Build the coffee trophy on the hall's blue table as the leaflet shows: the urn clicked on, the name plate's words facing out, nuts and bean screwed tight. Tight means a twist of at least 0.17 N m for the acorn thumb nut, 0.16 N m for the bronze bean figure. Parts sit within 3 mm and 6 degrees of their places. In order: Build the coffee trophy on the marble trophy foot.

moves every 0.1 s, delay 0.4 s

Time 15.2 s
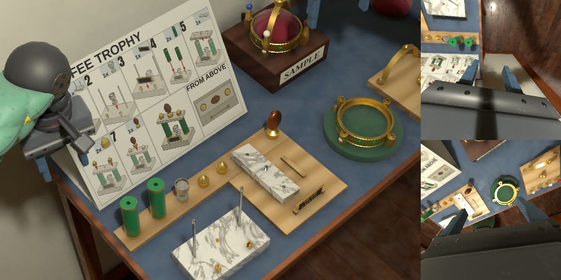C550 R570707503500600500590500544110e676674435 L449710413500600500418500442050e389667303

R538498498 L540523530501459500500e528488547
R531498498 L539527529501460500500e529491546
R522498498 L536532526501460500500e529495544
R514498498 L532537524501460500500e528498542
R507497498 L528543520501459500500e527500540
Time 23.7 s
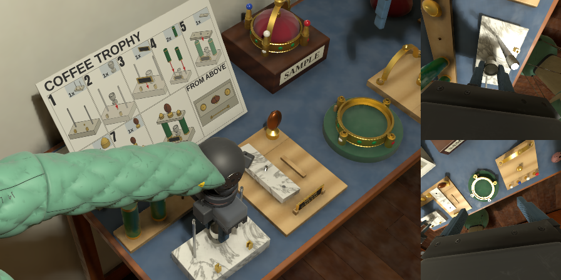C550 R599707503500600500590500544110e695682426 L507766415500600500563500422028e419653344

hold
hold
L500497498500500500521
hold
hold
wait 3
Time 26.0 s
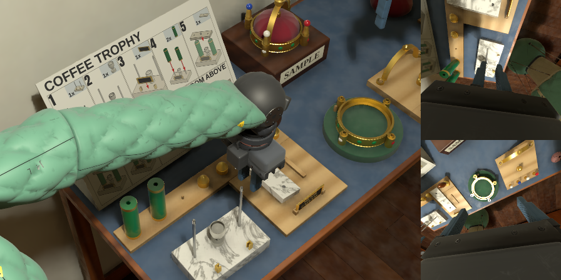C550 R599707503500600500590500544110e695682426 L526737425500600499564500423021e434640348

L536533519e535522540
L532539516e533525538
L522538511501499499500e525524531
L514535506
L506525503
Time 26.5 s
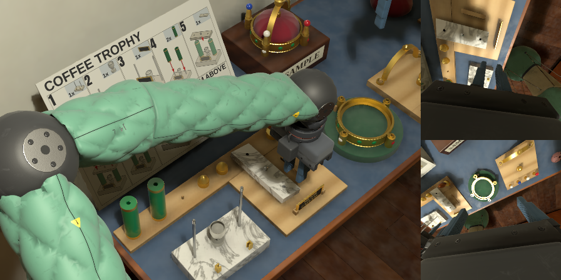C550 R599707503500600500590500544110e695682426 L548750437499600499565500424021e454646368

L502518500
L500507499
L500502499
hold
hold
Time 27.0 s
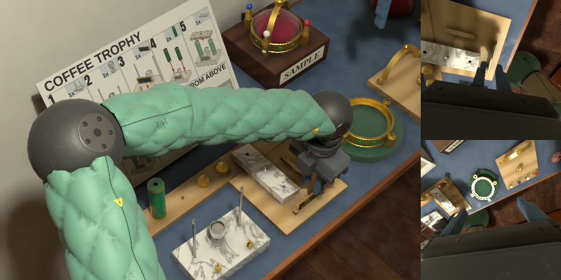C550 R599707503500600500590500544110e695681426 L555766441500600500565500424021e461654377

hold
L500505498
L500511498
L500516499
L499516499
L499513499
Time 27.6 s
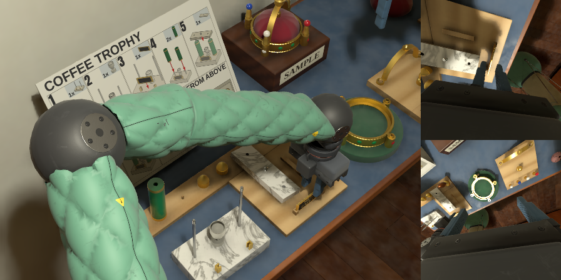C550 R599707503500600500590500544110e695681426 L555767441500600500565500424021e461654377

L500507498
L500502498
hold
L500499499
L500499499500500500478
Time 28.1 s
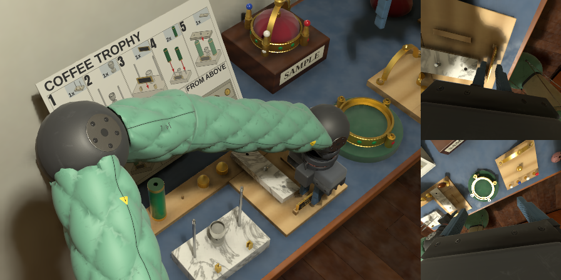C550 R599707503500600500590500544110e695681426 L555775441500600500565500424021e462658380

hold
hold
hold
hold
hold
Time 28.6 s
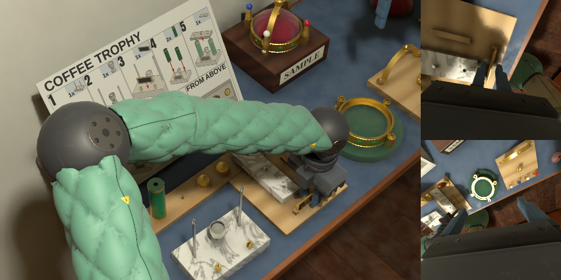C550 R599707503500600500590500544110e695681426 L555776441500600500565500424009e462658380

L500490499
L499481498e501496498
L496474495
L490472490
L479474481500501500500
L469477472
L462481466500501500500e466489472
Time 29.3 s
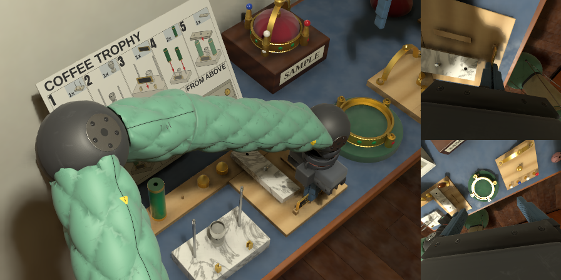C550 R599707503500600500590500544110e695681426 L555772441500600500565500424002e462655378

L460485464e466490471
L460488463499501500500e465493471
L460491463
L460494463500501500500
L460498463500501501500
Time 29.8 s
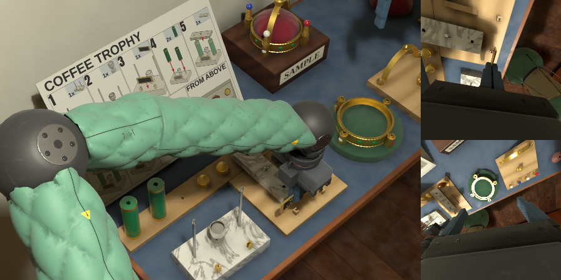C550 R599707503500600500590500544110e695681426 L543761431500600501564500424002e450648367

L465506468e473504476
L473513475e480507486
L484514485e489509497
L493512493e495508505
L498508497500501500500e499507507
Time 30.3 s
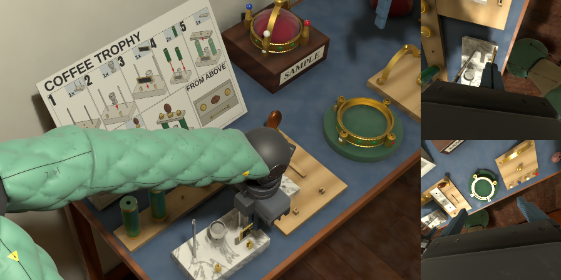C550 R599707503500600500590500544110e695681426 L523758412500600501563500422002e430644348

hold
hold
hold
L500500499
L500502499500499500500
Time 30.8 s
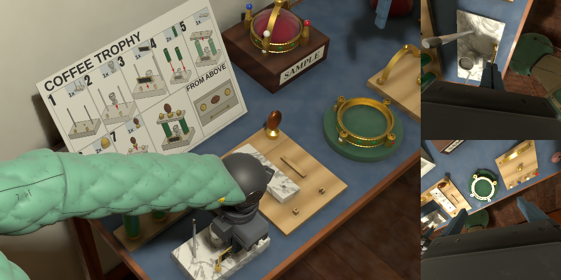C550 R599707503500600500590500544110e695682426 L515764406500600500562500422002e424646344

L500504499
L500504499
L499504499
L499503498
L499504498
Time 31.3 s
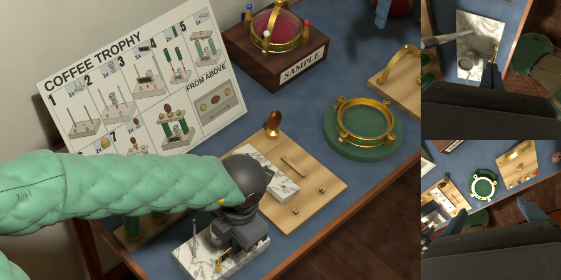C550 R599707503500600500590500544110e695682426 L515765405500600500563500422002e425646344

L500504499
L500504499
L500504499
L500504498
L500504499
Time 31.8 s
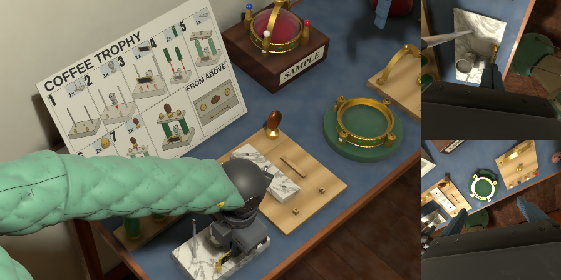C550 R599707503500600500590500544110e695682426 L515768405500600500563500422002e425647346

L500503499
hold
L500499499
hold
hold
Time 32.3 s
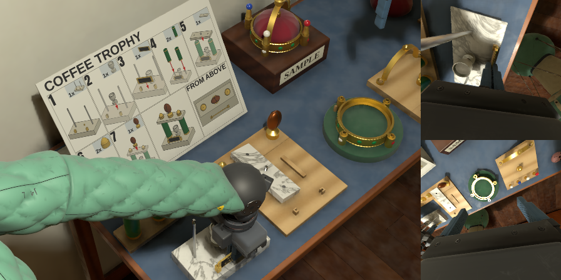C550 R599707503500600500590500544110e695682426 L515771405500600500563500422002e425649347

hold
hold
hold
L500499498500500500520
hold
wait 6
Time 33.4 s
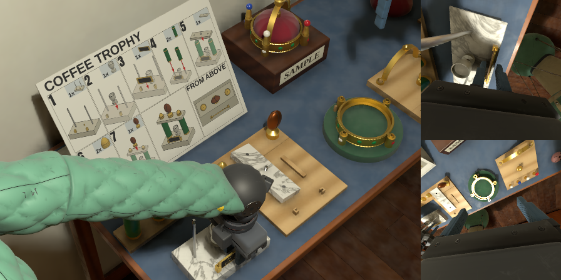C550 R599707503500600500590500544110e695682426 L515771405500600500563500422022e425649347

L499490499
L499478499500500500528
L498463500
L495453502e494489482
L489448507e493489479
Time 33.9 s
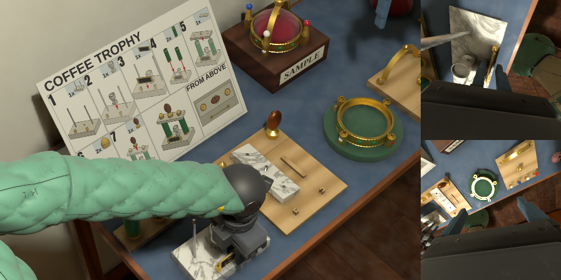C550 R599707503500600500590500544110e695682426 L515770405500600500563500422022e425648347

L482450512500499500500e490493480
L473458519e488501484
L464468525500499500500e486506489
L458481530e486512496
L456490532500499500500e488515501
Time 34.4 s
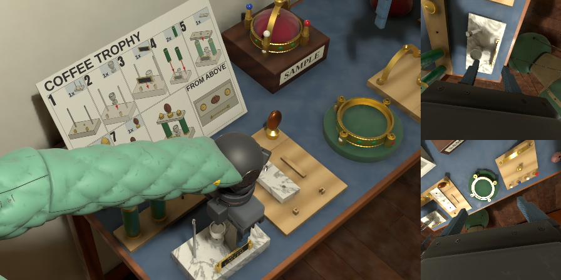C550 R599707502500600500590500544110e695682426 L511747408500600500563500423050e421642335

L455499532500499500500e489518505
L456505531500499500500e490519509
L462512527
L470518520
L482519511
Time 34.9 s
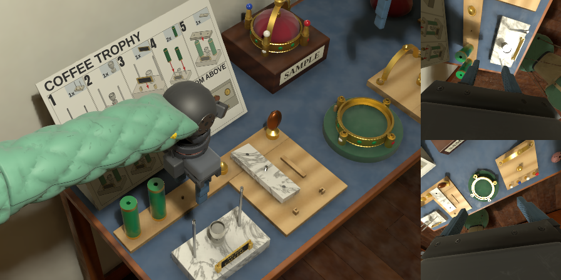C550 R599707503500600500590500544110e695682426 L490738424500600500565500424050e413647330

L492514505
L499507500
L500502499
hold
hold
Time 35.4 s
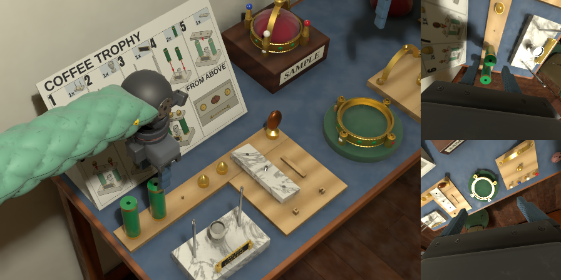C550 R599707503500600500590500544110e695682426 L477746434501600499565499424050e409653332

hold
L499507498
L500514498
L500521498e502509513
L500523499
L500524499
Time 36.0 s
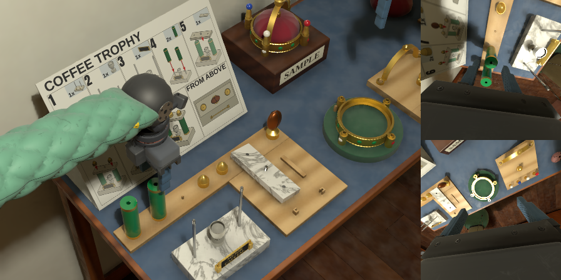C550 R599707503500600500590500544110e695682426 L477748434500600500565500424050e409654333

L499522498
L499517498
L499511498
L500505499
hold
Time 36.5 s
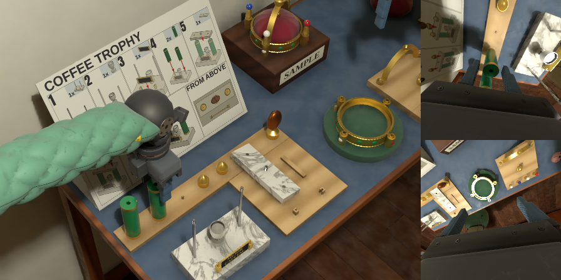C550 R599707503500600500590500544110e695682426 L478759434500600500565500424050e409659337

hold
L500498498500500500460
L500498498500500500460
L500498499500500500460
L500499499500500500460
